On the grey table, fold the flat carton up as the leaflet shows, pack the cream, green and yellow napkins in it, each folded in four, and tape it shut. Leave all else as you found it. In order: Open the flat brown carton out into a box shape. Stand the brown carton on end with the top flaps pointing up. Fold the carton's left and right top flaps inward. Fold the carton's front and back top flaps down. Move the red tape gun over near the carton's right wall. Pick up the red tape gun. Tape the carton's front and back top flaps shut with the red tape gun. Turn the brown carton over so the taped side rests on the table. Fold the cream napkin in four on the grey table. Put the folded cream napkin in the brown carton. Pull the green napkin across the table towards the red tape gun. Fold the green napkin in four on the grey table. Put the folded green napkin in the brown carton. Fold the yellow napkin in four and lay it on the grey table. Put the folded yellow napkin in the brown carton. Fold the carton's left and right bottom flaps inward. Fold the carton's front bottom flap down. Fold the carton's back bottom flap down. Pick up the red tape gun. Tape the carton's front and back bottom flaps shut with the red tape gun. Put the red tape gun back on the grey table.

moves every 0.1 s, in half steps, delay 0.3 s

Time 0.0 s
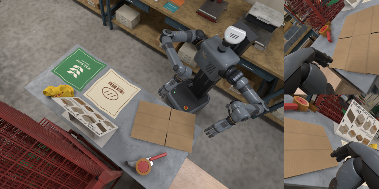C565 R564780389499600499414499449096t517487622i529606624m506607625r482607621e559739488 L641781323499600500586501552096t517513622i529394623m506393625r482393621e736777362

hold
B505500500
B516500500
B531500500
B544500500
B553500500
B557500500
B555500500
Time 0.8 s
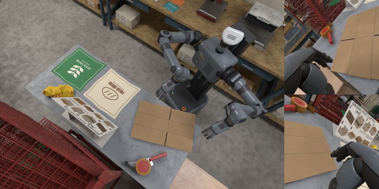C565 R554779383499600499414499449096t517487622i529606624m506607625r482607621e549739482 L631780317499600500586501552096t517513622i529394623m506393625r482393621e726777356

B549500501
B538500501
B523500501
B509500502
B501500509
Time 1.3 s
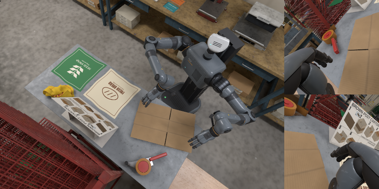C565 R531780370500600499414499449096t517487622i529606623m506607625r482607621e529739470 L608781304500600500586500552096t517513622i529394623m506393625r482393621e706777344

B501500522
L503500499 B503500538
R499502494 B505500551
R501502496 B507500560
R504498498 L504498501 B508500567
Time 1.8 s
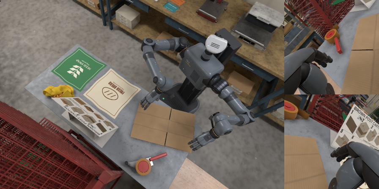C565 R533779362499600499417499444096t517487622i529606623m506607625r482607621e522739459 L613780300499600500582501557096t517513622i529394623m506393625r482393621e706777344

B508501573
L502500501 B507501576
B507501575
R502500501 B507501571
B507501565
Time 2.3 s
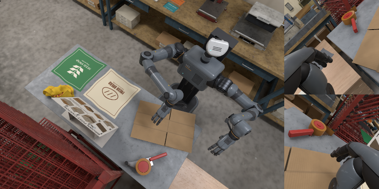C565 R556780334500600499434499425096t517487622i529606623m506607625r482607621e521739427 L649781296499600500566501575096t517513622i529394623m506393625r482393621e728777362

B506500555
B505500544
L497498501 B504500532
R496498502 L496498499 B502500519
hold
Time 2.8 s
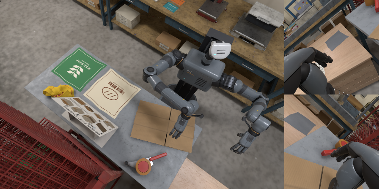C565 R582780316500600499453499412096t517487622i529606623m506607625r482607621e526739398 L681781300499600500547501588096t517513622i529394623m506393625r482393621e743778382

R496500502 L497500501
hold
hold
hold
hold
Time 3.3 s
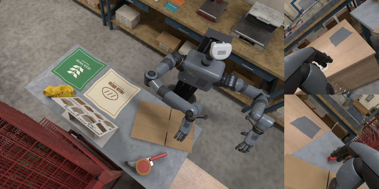C565 R585780315500600499456499410096t517487622i529606623m506607625r482607621e527739395 L685781301499600500544501590096t517513622i529394623m506393625r482393621e744777385

hold
R500498500 L500498500
R500490500e500490500 L500490500e500490500
R500476500e500476500 L500476500e500476500
R499464502e500464500 L499464502e500464500
R499454502e500458500 L499454502e499458497
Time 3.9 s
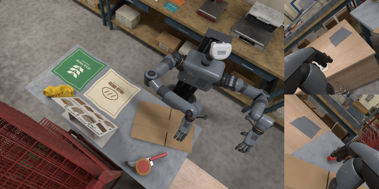C565 R585779315500600499455499410096t517487622i529606623m506607625r482607621e527738395 L685780301499600500544501590096t517513622i529394623m506393625r482393621e744776385

R500448500e500454500 L500448500e499454497
R500450500e500454500 L500450500e499454497
R500454500e500456500 L500454500e500456500
R500458500e500456500 L500456500e500456500
R500456500e500454500 L500454500e500456500
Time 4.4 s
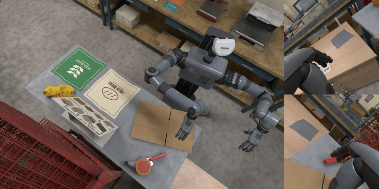C565 R585766315500600499455499410096t517487622i529606623m506607625r482607621e527727395 L685768301499600500544501590096t517513622i529394623m506393625r482393621e744765384

R500456500e500456500 L500456500e502456501
R500458500e500458500 L500460500e502458501
R499462502e500462500 L500462500e500462500
R499462502e500462500 L500460500e500462500
R500462500e500460500 L499460502e499462502
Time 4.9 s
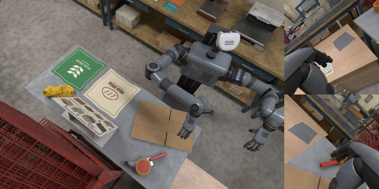C565 R585756314500600499455499410096t517487622i529606623m506607625r482607621e528717395 L685757301499600500544501590096t517513622i529394623m506393625r482393621e744755384

R500458500e500458500 L499460502e501458503
R500462500e500460500 L500462500e501458503
R500472500e498466499 L500472500e501464506
R500486500e498480499 L500486500e501478503
hold
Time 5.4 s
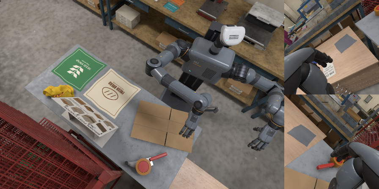C565 R585745315500600499456499410096t517487622i529606623m506607625r482607621e527706395 L685746301499600500544501590096t517513622i529394623m506393625r482393621e744744385

hold
hold
hold
hold
Lt507496502i500497499m500499500
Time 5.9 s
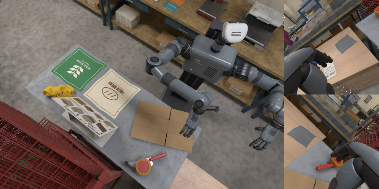C565 R585742314500600499456499410096t517487622i529606623m506607625r482607621e527702395 L685744301499600500544501590096t517513622i529394623m506393625r482393621e744740385

Lt537474501i501488494m500491498r500496499
Lt558443488i503473483m500475493r499487495
Lt551418467i504468476m500462483r497473485
Lt512412454i503476481m500470484r497470480
Lt483435462m500481485
Li501495494m500491491
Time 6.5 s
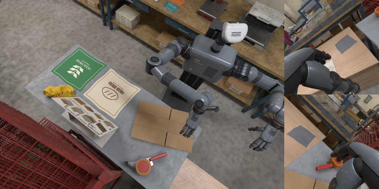C565 R585742314500600499455499410096t517487622i529606623m506607625r482607621e527702395 L685743301499600500544501590075t576462612i531372611m506368618r481379616e744739385

Li500499499r499495495
Lt493496499
Rt507504502i500503499m500501500 Li501496495m500499499
Rt537526501i501512494m500509498r500504499
Rt558557488i503527483m500525493r499513495
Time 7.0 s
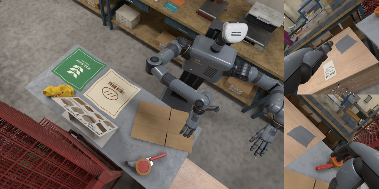C565 R585742314500600499455499410096t517487622i529606623m506607625r482607621e527702395 L685743301499600500544501590026t560397574i533361602m506348602r478356597e744739385

Rt551582467i504532476m500533487r497527485 Li500501500
Rt512588454i503524481m500530484r497530480 Lt501500500
Rt483565462m500521484 Li500497496
Ri501505494m500512489
Ri500501498r499505495 Lt501500500
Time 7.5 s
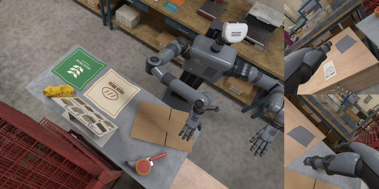C565 R585742314500600499455499410053t583569594i532636605m506641613r479632608e527702395 L685743301499600500544501590025t559397574i533363603m506347601r478355597e744739385

Rt493504499 Lt499500500
R489502505502504497500t499501500i501505494 L498506503500504500500t499500500
R472506512504508491500 L493514507500510500500t497499500
R455510520506514485500 L486524510501516498500t495498500
R439512526508518481500t498501500 L482532512501522496500t498499500
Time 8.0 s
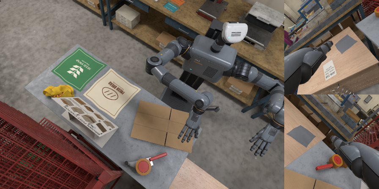C565 R584742315501600500455500411026t559603574i533637603m506653602r478644597e527702395 L685744301499600500545501589027t560398574i533360601m506347601r478355597e744740385

R429514529510520478500t498501500i500500499 L479536512501524496500
R429516529511522476500 L481538514502524497500
R432516528511522476500t501500500 L482536512501524498500
R434514529510522478500i501504495 L482536512501526498500
R435514528512520479500 L484536513502524497500
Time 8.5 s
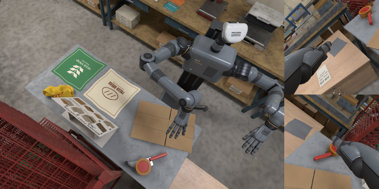C565 R569746322519598506442516420026t558603574i533639602m506653602r478644597e516707406 L680752304503600501561498579026t557396574i533360601m506347601r478355597e744742387

R437514527512520479500 L485534511502522497500
R439516526510520478500t499500500 L483534510502524497500
R439518526510520478500t498501500 L483532510501524498500
R439516526510520478500 L483532510501524498500
R441516525510522478500 L484534513502526497500
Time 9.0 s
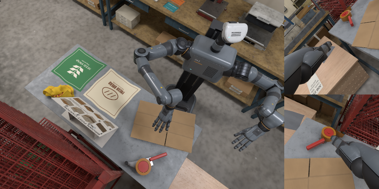C565 R552750329541591509433536435027t559603574i533640600m506653602r478644597e508712419 L676762307506600501578495563026t558396574i533360601m506347601r478355597e744744387

R442516524510522478500t500500501 L485532511502526497500
R445518523511520476500t501500500 L484530509499524497500
R448518522511520476500t499500500 L484530509499524497500
R450518524510522478500t498501500 L485532511502524497500e500490490
R454516521512522479500t499500500 L486530510502524497500
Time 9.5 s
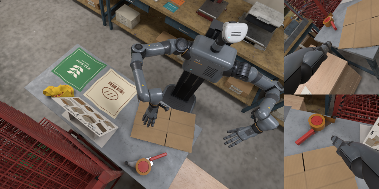C565 R538753335559581508432554451027t559603574i533640600m506653602r478644597e505715428 L672770309508600501589492545026t558396574i533360601m506347601r478355597e743744386

R456516521512520479500 L487528508501524498500
R459518518510520478500 L487526508501524498500
R461518517510520478500 L487526508502524497500
R464516517510520478500 L487526508502524497500
R467518516510522478500 L488526506502524497500
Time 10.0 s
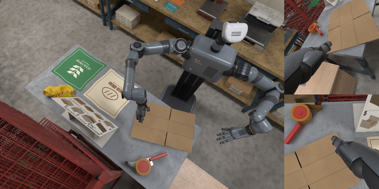C565 R525758341577564502439574473027t558603574i533640600m506653602r478644597e503719436 L668779312512599500597489521026t558396574i533360601m506347601r478355597e742742382

R471520514510522478500 L488526506501524498500
R475518512510520478500 L490524508501524498500
R479518510510520478500 L490524508501524496500
R482518509510522478500 L491522506501526496500
R485518507510520478500 L489522505501524498500
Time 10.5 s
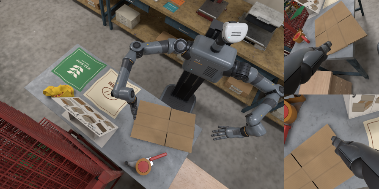C565 R517763345588547491452587492027t558603574i533640600m506653602r478644597e503723439 L665786314514599498599486498026t558396574i533360601m506347601r478355597e741742377

R490520508509518480500 L489522505501522498500
R491532506507514486500 L484538509501516498500
R489550505 L476560513
R491568503501502498500 L469574513
R490578500 L468576512
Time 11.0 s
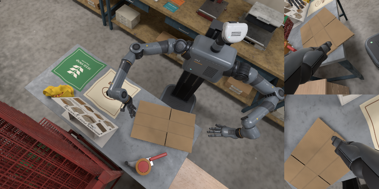C565 R513768346592532478469595507027t558603574i533640600m506653602r478644597e503727441 L661794316517599496596483477026t558396574i533360601m506347601r478355597e738742372

R492574502 L471564507
R494560501 L479548502
R499546502 L488530499
R502534501 L494518498
R499520502 L498510499
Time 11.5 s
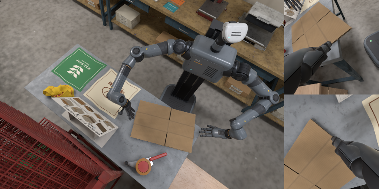C565 R510787346593531478470595508027t558603574i533640600m506653602r478644597e504735439 L654811318517598496596483477026t558396574i533360601m506347601r478355597e734751370

hold
R500500500
hold
Ri500500499
R500500500 L500502500
R500502500 L499504502
R500504500i501504495 L499506502
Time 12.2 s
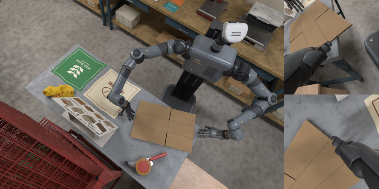C565 R510792347592531478470595508027t558603574i533640600m506653602r478644597e505737439 L653814317516599496596483477026t558396574i533360601m506347601r478355597e733752370

R500506500 L497508501
L497508501
R500504500 L499508502
R500504500 L500508500
R500504500 L500508500
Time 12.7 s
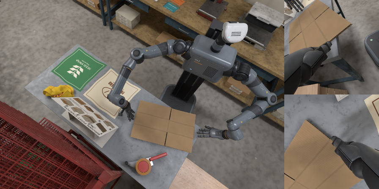C565 R510793347592531478470595508027t558603574i533639601m506653602r478644597e505738438 L653816317516599496596483477026t558396574i533360601m506347601r478355597e733753370

R500504500 L497508501
R500504500 L497508501
R500504500 L497508501
R500504500 L497506501
R500506500 L499506502
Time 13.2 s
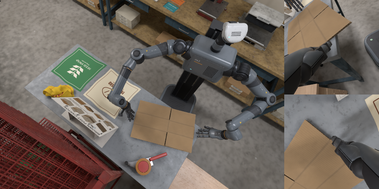C565 R511794347592531478470595508027t558603574i533640601m506653602r478644597e505738438 L652818318517599496596483477026t558396574i533360601m506347601r478355597e732754370

L500508500
R502504501 L500508500
R502504501 L497508501
hold
L500504500
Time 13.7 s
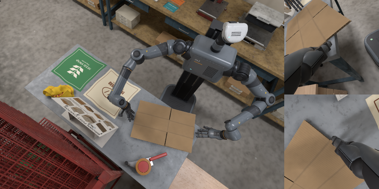C565 R510795347592531478470595508027t558603574i533640600m506653602r478644597e505739438 L652820318516599496596483477026t558396574i533360601m506347601r478355597e731755370

L500500500m500501501
hold
hold
Lm500501502
hold
hold
